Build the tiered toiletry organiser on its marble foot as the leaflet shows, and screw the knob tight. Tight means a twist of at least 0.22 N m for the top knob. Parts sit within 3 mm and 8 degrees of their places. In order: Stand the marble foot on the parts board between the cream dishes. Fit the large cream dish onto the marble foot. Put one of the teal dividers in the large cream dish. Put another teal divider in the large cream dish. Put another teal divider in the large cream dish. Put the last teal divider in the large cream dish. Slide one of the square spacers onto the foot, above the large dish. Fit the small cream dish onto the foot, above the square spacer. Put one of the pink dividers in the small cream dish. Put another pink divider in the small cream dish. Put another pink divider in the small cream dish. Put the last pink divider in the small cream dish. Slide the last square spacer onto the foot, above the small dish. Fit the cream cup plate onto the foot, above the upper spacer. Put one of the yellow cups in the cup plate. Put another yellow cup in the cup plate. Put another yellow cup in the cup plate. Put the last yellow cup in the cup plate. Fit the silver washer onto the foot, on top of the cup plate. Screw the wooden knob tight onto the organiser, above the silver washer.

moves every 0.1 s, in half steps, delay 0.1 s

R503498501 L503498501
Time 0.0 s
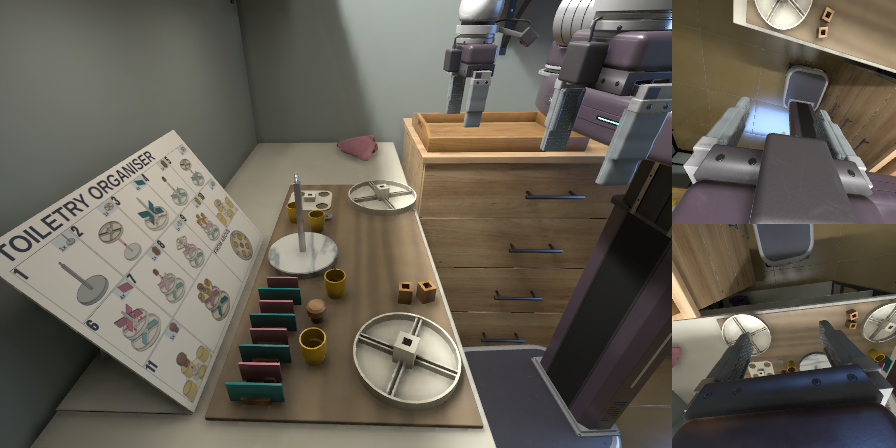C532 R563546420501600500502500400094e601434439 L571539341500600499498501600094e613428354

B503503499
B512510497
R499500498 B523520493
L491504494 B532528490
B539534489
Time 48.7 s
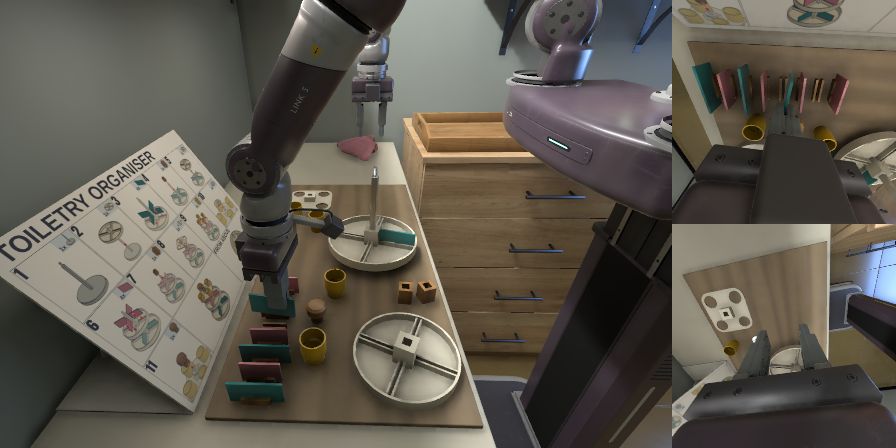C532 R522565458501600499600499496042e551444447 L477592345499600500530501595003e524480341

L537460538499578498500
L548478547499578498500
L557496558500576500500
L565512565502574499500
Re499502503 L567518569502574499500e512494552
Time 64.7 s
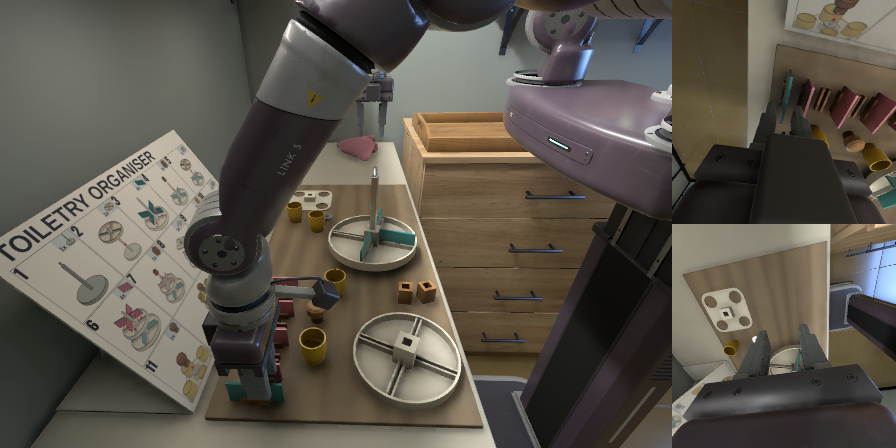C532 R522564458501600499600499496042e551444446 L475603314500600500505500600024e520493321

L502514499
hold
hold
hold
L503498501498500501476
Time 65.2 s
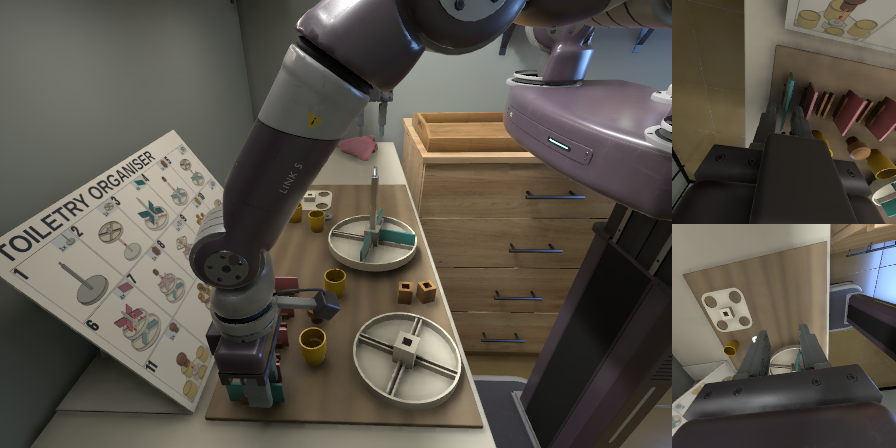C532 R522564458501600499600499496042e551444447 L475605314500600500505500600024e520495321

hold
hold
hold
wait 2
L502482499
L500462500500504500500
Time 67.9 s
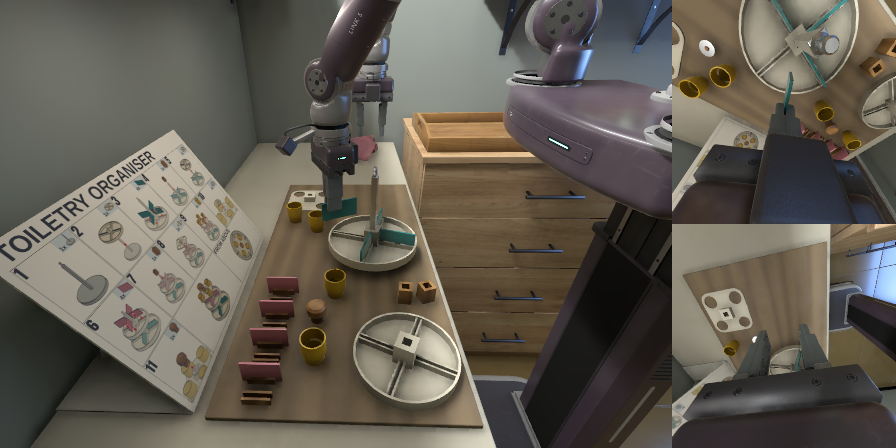C532 R522565459501600499600499496042e551445446 L498582397500600499522499402003e538474373

L515548541502570499500
L508548523503558501500
L504538509503540501500
L503526501501524502500
L502512499
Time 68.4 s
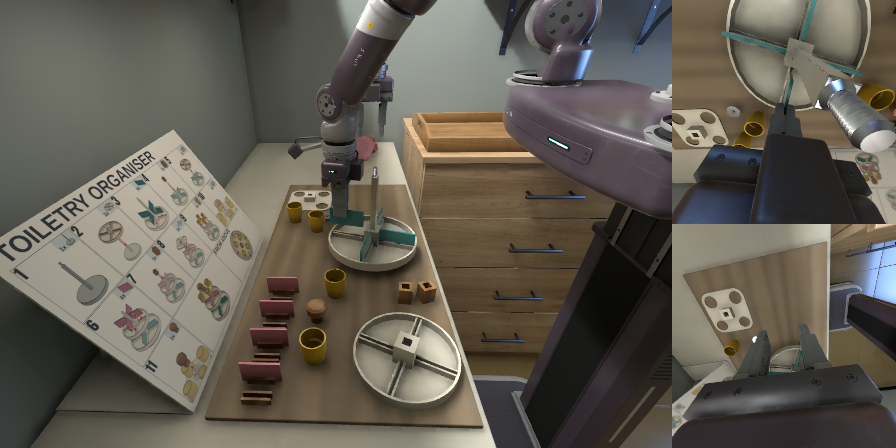C532 R522565459501600499600499496042e551444446 L501593405500600499469499405003e538484378

L502502499
hold
hold
L507502496
L511508495503502501500
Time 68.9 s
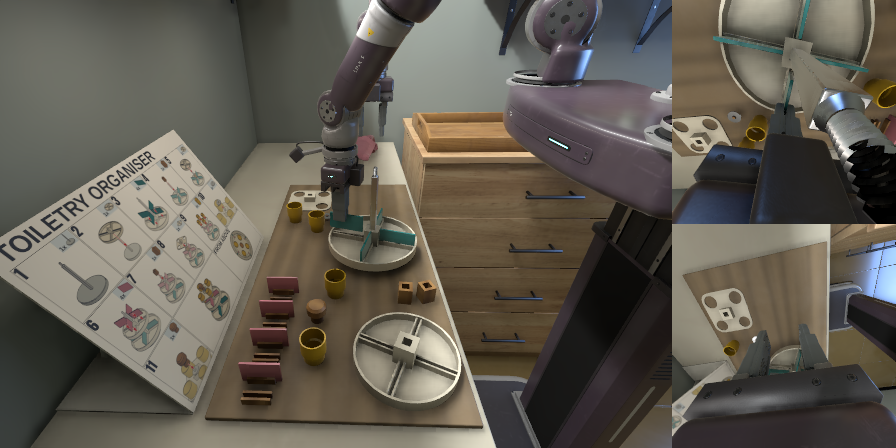C532 R522565459501600499600499496042e551445446 L501595405499600499466499406003e538485378

L509510496
L503510498
L503514498
L502516496500498500500
L502512496
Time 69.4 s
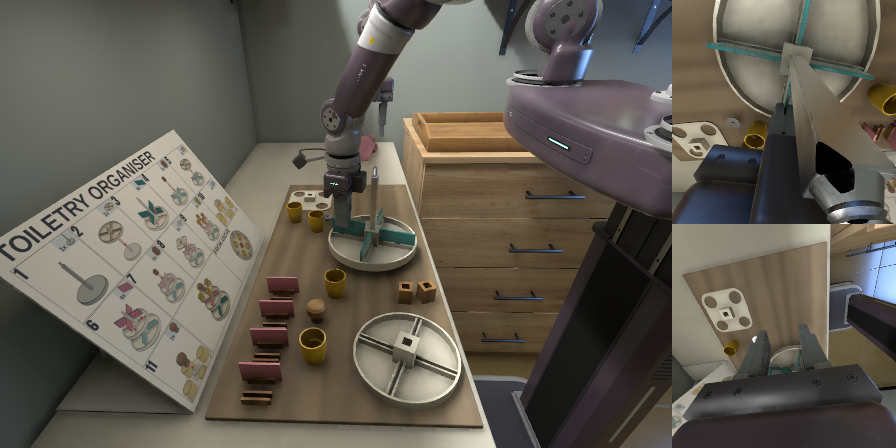C532 R522565459501600499600499496042e551445446 L502599405499600500466500406003e537487378

L502506499
L502502499
hold
hold
L503500498501500502513
hold
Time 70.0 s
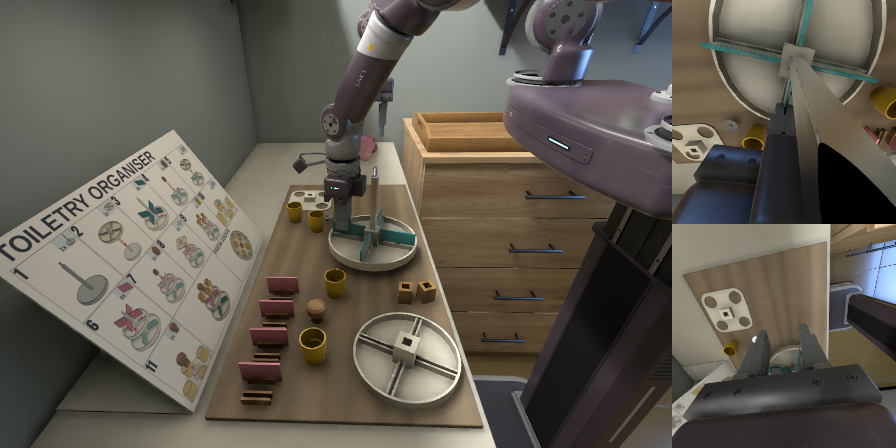C532 R522565459501600499600499496042e551445446 L502600405499600501466500406005e537488379

hold
hold
L501490497
L501480497
L499472496499488503500
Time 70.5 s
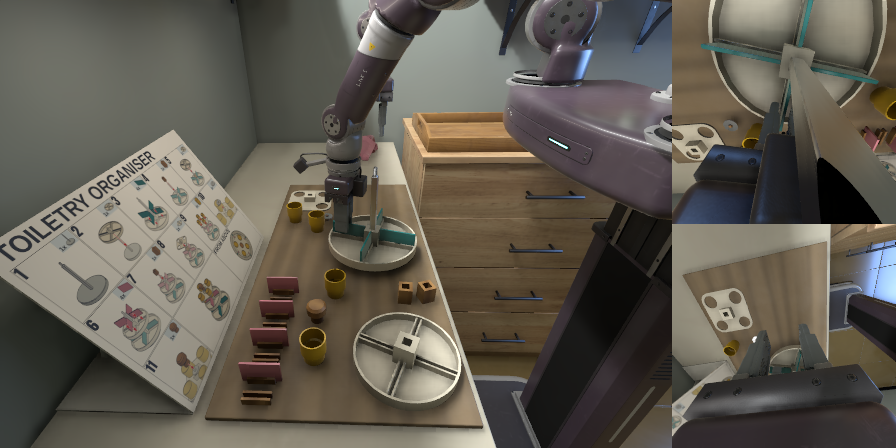C532 R522565459501600499600499496042e551445446 L502599405499600501466500406016e538486378

L496468491501466504500
L490468481502446506500
L478470467500432507500
L475476454498424508528
L476480446498420511500
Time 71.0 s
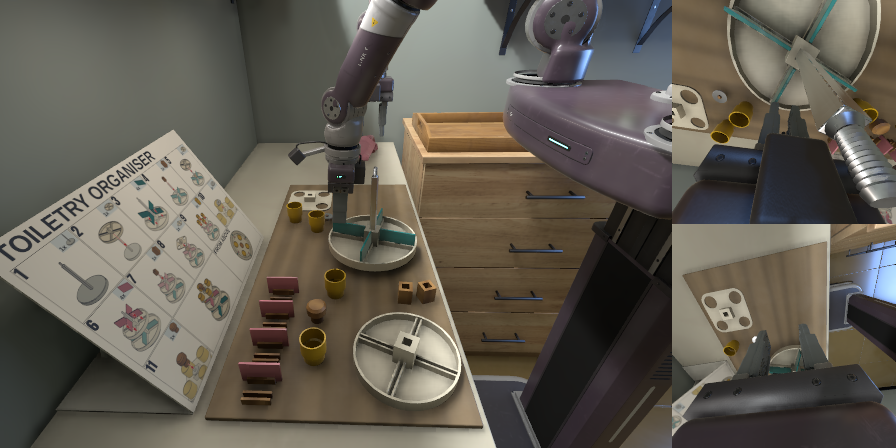C532 R522565459501600499600499496042e551445446 L498591400493600500511500401016e538479374

L489482443495420511500
Re499502503 L506482443492420510500e499476491
L520484444491422508500
L533484445491422508500
L541484446490422507500
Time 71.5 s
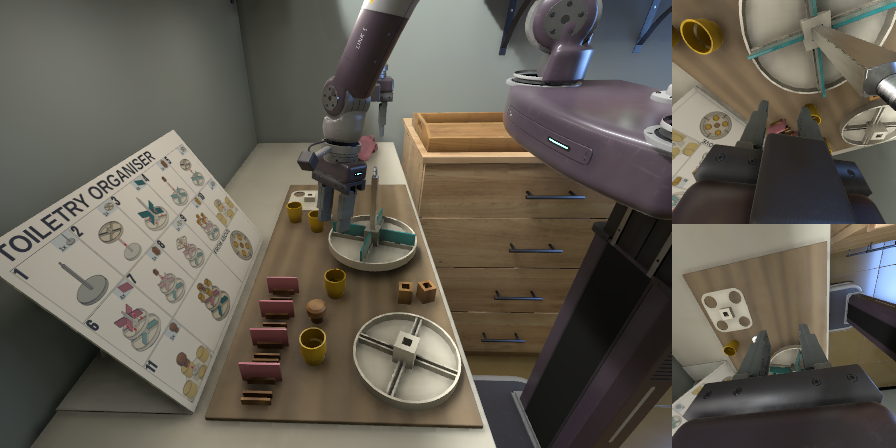C532 R522565459501600499600499496042e551445447 L499586385489599488576501435044e539471371

L550486448488420503500
L554488450488420500500
L557490455488422500500
L560492460487422499500
L564492463488422496500
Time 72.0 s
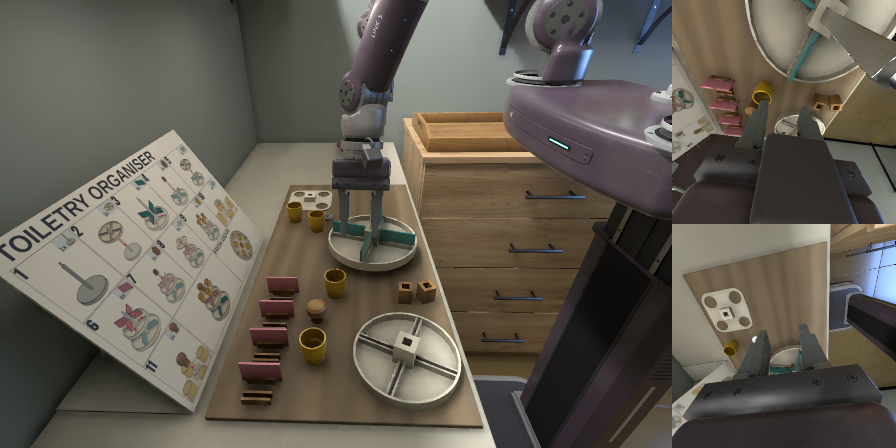C532 R522565459501600499600499496042e551445446 L512583372501596473600501506044e541467369

L567494463489422495500
L566494466491420494500
L566496469492420491500
L562500474493422490500
L555508478493422490500
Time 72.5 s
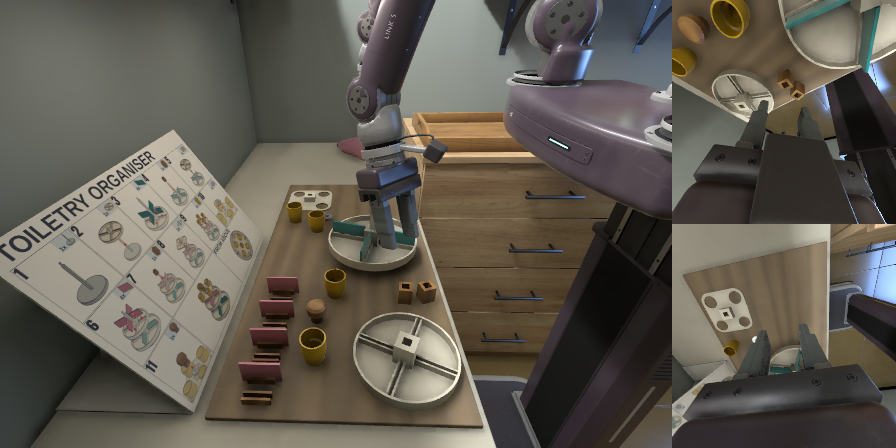C532 R522565459501600499600499496042e551445446 L529582364526593475568501573044e540466364

L546518482495420489500
L536528489497422488500
L527536494500424488500
L519538500501430490500
L508536502502442492500
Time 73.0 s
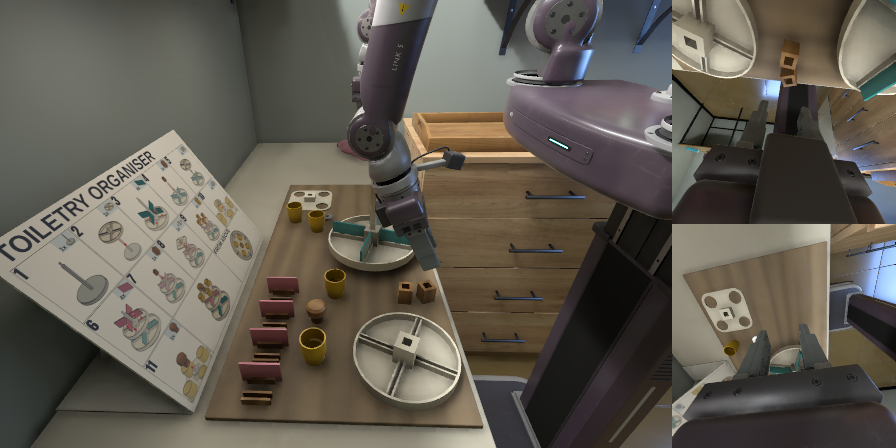C532 R522565459501600499600499496042e551445447 L540589361546589499501501600044e532473354

L504530502503456493500
L504520502502472496500
L503510501502486499500
L502504499
hold
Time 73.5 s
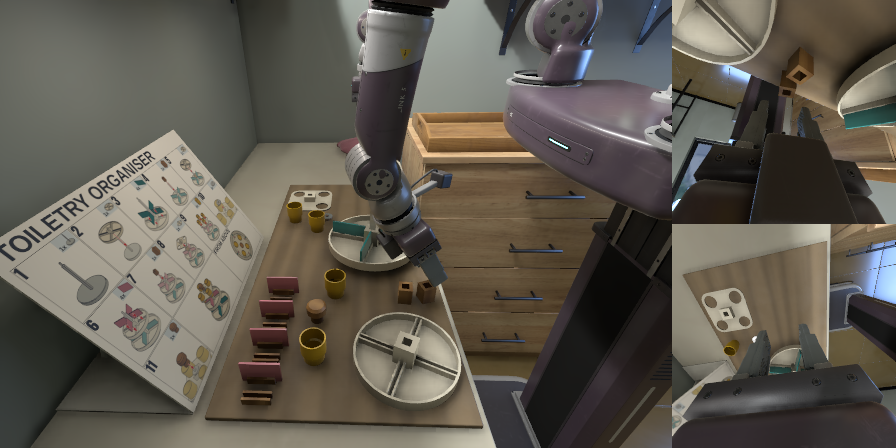C532 R522565459501600499600499496042e551445447 L540596361548587514471501596044e529479349

L502498499501500502500
hold
hold
L502500499
L502504499
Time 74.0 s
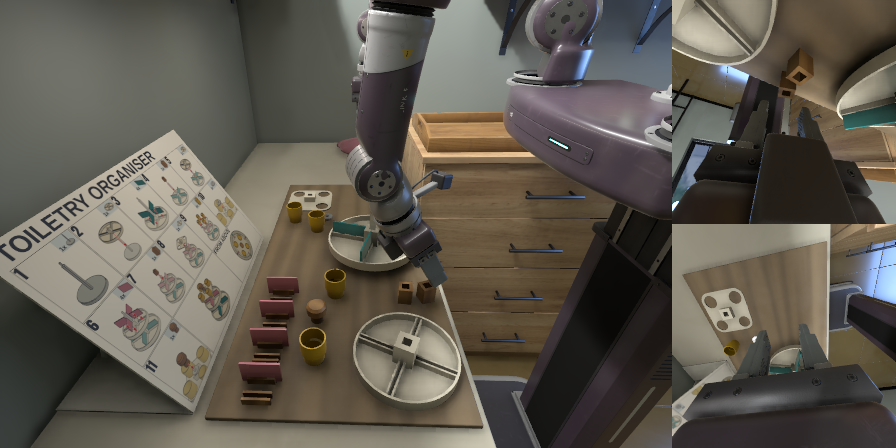C532 R522565459501600499600499496042e551445446 L540596361548587515471500596044e529479349

L502512499
L502522499
L502530499
L502532499
L502530499
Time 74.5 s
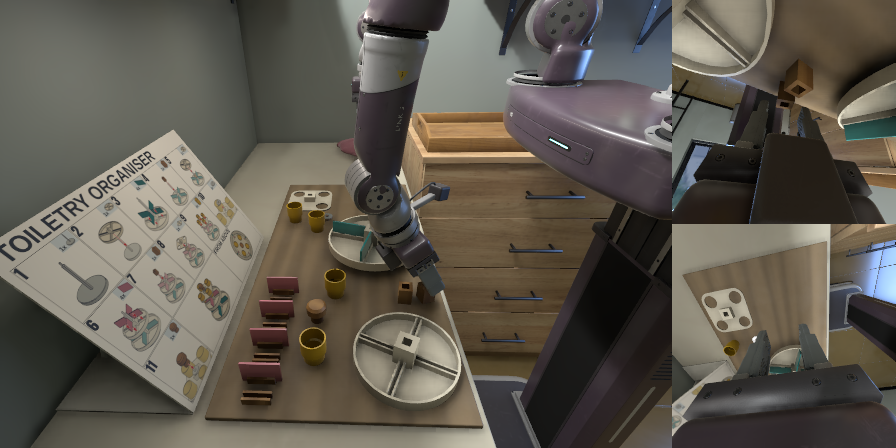C532 R522565459501600499600499496042e551445446 L540602362548587514471500596044e528485350

L502522499
L502512499
L502506499
hold
hold
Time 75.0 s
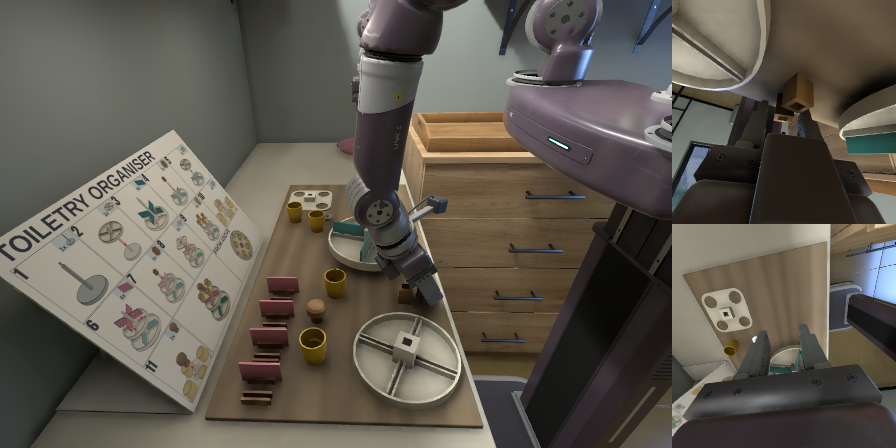C532 R522565459501600499600499496042e551445446 L540606362548587515471500596044e527489350

L502498499500500500460
L502498499500500500460
L502498499500500500476
hold
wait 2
L502482499500498500500
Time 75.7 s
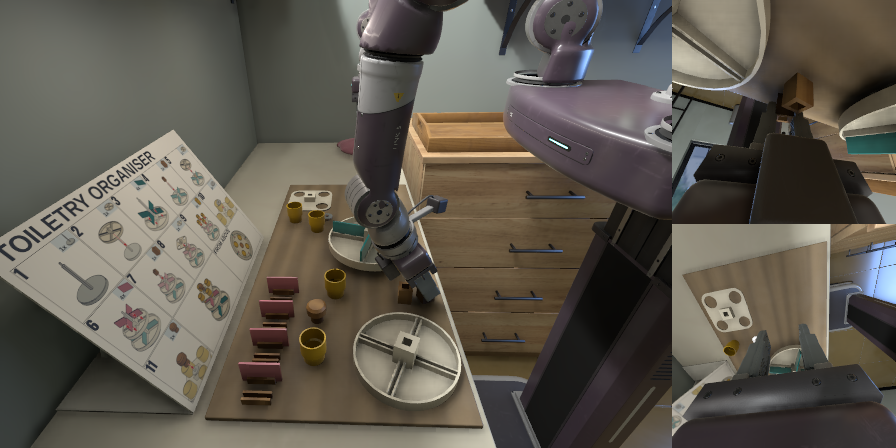C532 R522565459501600499600499496042e551445447 L540606362548587514471500596023e527488350

L500460500500492500500
L497432507500480500500
L494408516500468500500
L485398529502460499500
L479400540502456499500
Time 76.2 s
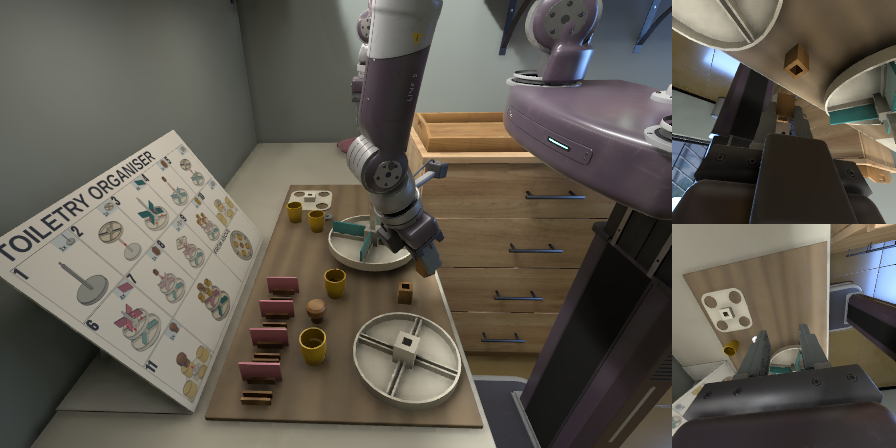C532 R522565459501600499600499496042e551445447 L538586365542587525450500586023e533470347

L471406555502456499500
L465412566502458499500
L462420573503460498500
L460424577503460498500
L458426578502460499500
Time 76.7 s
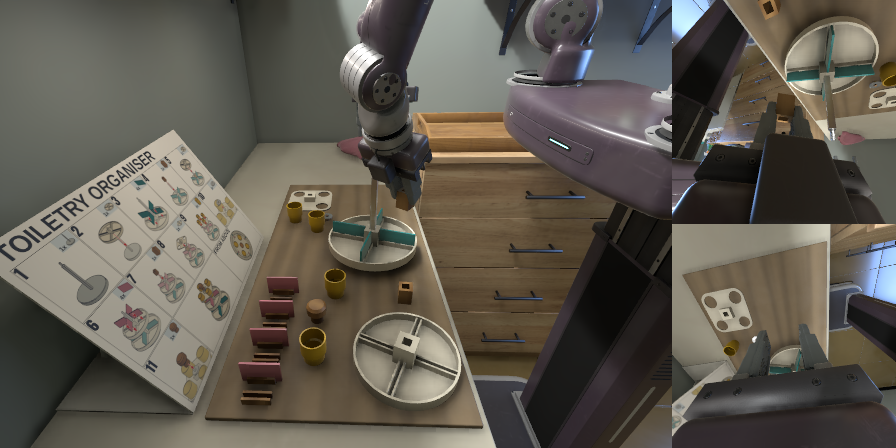C532 R522565459501600499600499496042e551445446 L528564383529587539420500560023e543453350

L460432574502460499500
L464448565503466501500
L470468553503472501500
L481490534502480499500
L491508515500490500500
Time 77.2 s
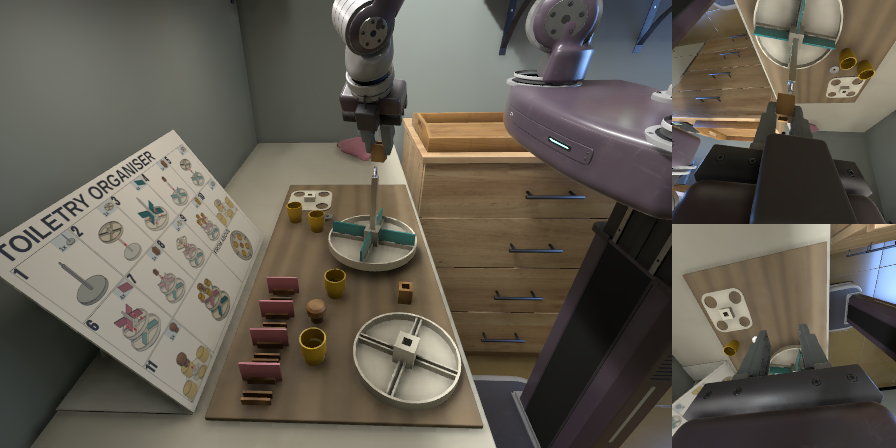C532 R522565459501600499600499496042e551445446 L519553399517587546406500534023e548449355

L498508504
L502502499
hold
hold
hold
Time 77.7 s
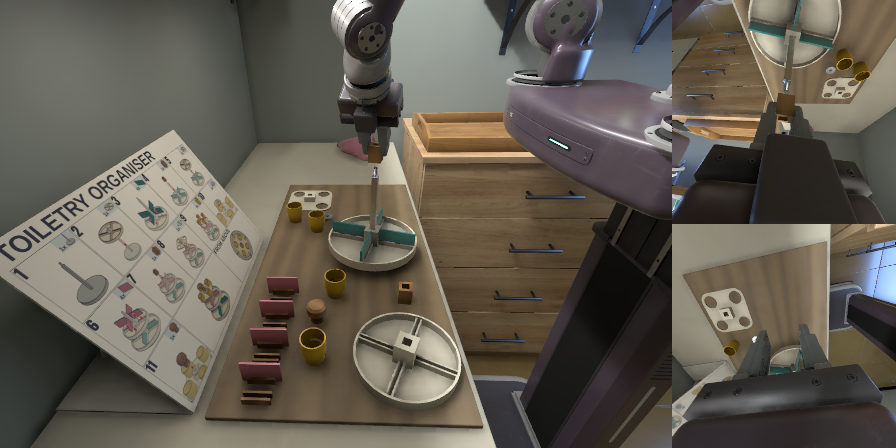C532 R522565459501600499600499496042e551445446 L518554400516587546406500533023e548449355

hold
L502508499
L503518498
L503518498
L501516497
L501520497
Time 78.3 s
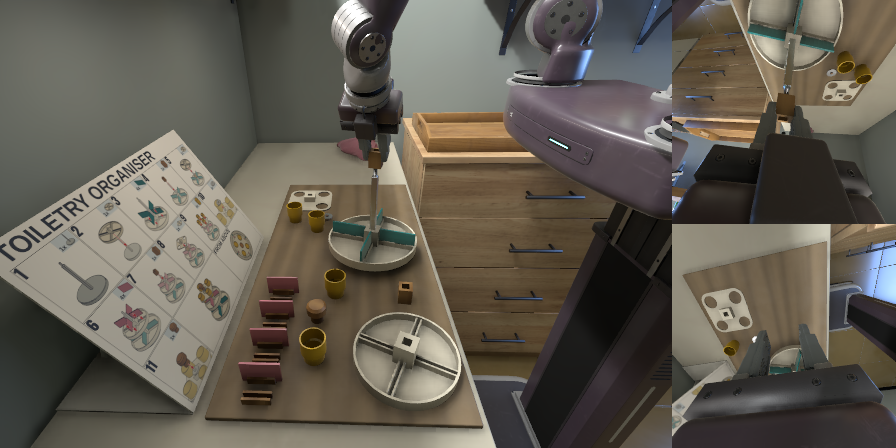C532 R522565459501600499600499496042e551445446 L518558400517587546406500533023e546452356

L503526498
L503532498
L503540498
L502550499
L502560499
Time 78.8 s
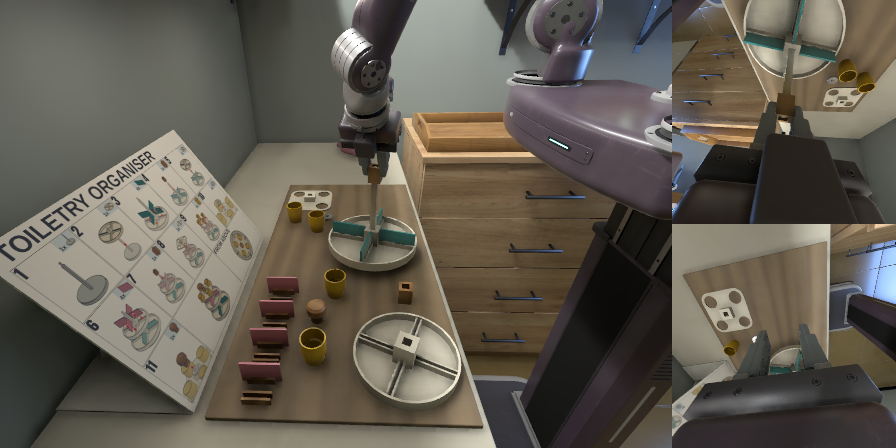C532 R522565459501600499600499496042e551445446 L518567400517587546406500534023e541459358

L502570499
L502574499
L502566499
L502552499
L502538499
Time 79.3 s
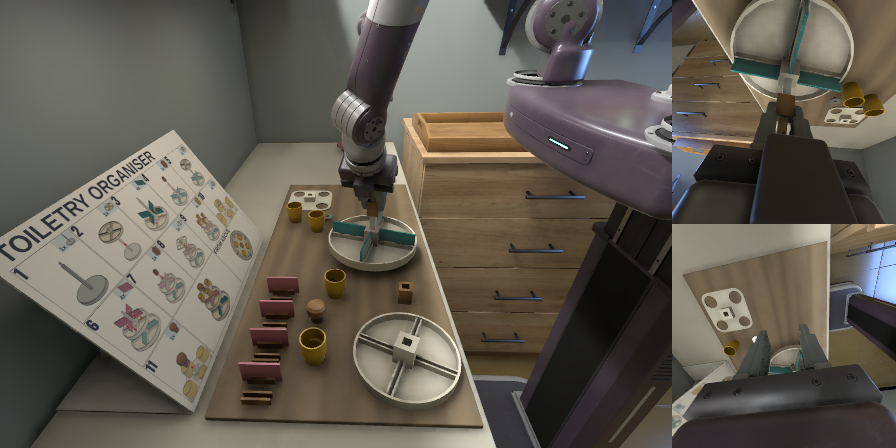C532 R522565459501600499600499496042e551445446 L519586400517587546406501534023e535474361

L502528499
L502518499
L502510499
hold
hold
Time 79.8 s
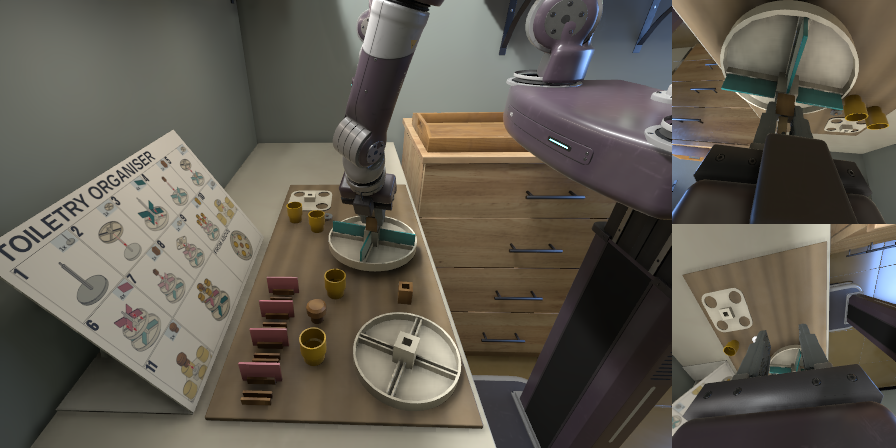C532 R522564459501600499600499496042e551445447 L518592400517587546406500534023e534478362

hold
L502502499500500500513
hold
hold
hold
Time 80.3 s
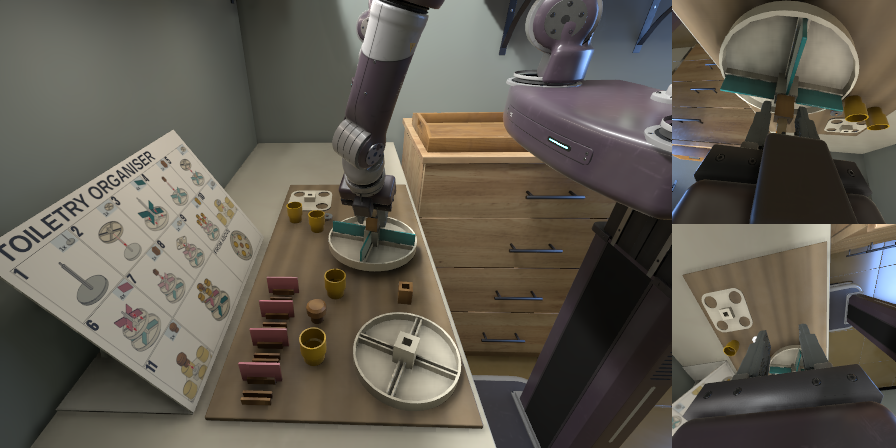C532 R522565459501600499600499496042e551445446 L518592400517587546406500534036e534479362

L503490493
L500478486
L499472465498500501500
L502474434494502502500
L507482409489506505514
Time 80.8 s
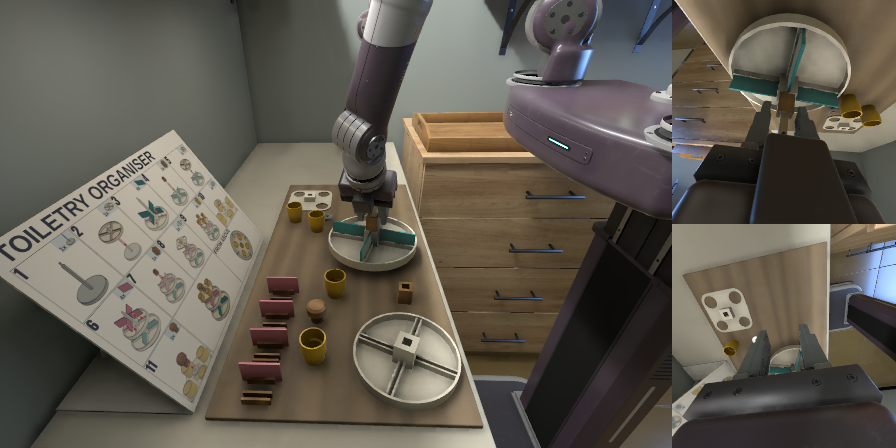C532 R522565459501600499600499496042e551445446 L518587392516588544406500534036e534473357

L511492392486506504500
L513500386484506505500
L515504385483508507500
L515506385483508507500
L516506382482508505500
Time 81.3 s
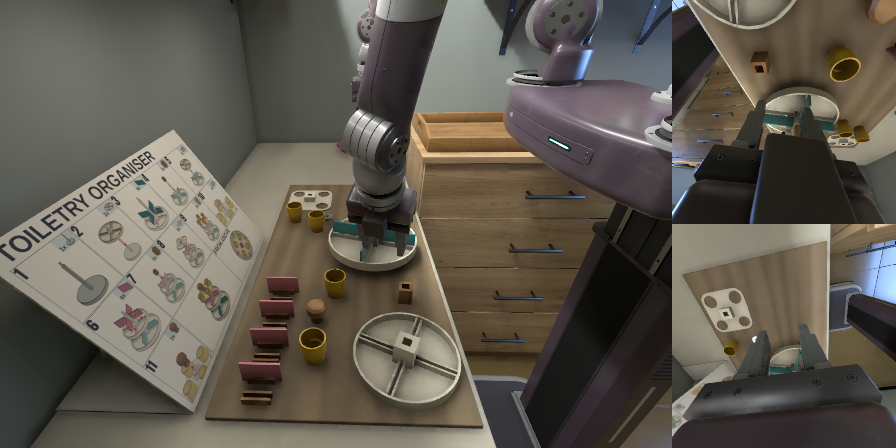C532 R522565459501600499600499496042e551445447 L521587362513594532408499540050e534467341

L514508383480508506500
L515510385481508508500
L514516397483506507500
L513524415486504504500
L509528441491504504500
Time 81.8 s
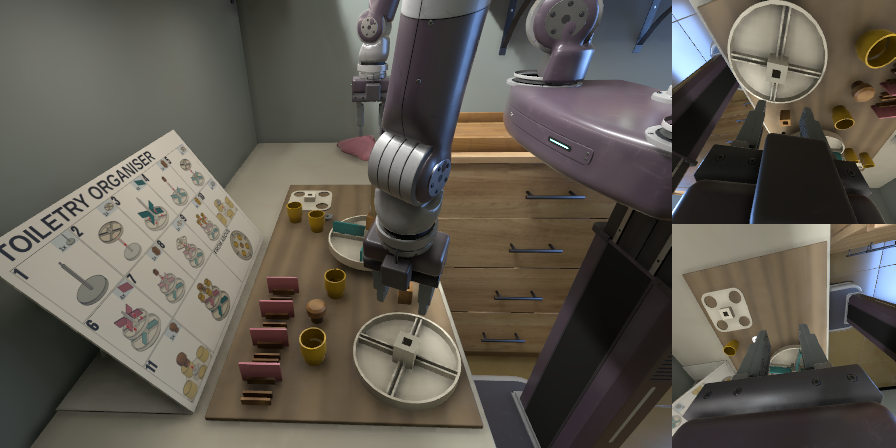C532 R522564458501600499600499496042e551445447 L525591334509598518411500545050e534467325

L505524468
L506518487496502501500
hold
hold
hold
